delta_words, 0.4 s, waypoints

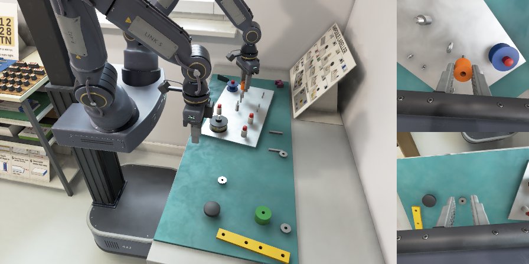R -6 524 589, 0 100 0, 20 0 98, 26. L 198 623 1028, -1 100 0, -36 0 93, 28. Base. Camera 714, 0 66 75, 100 0 0

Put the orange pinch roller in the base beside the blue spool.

R right 0 L down 3 away 1 tipaway 0 close 28 B500500500
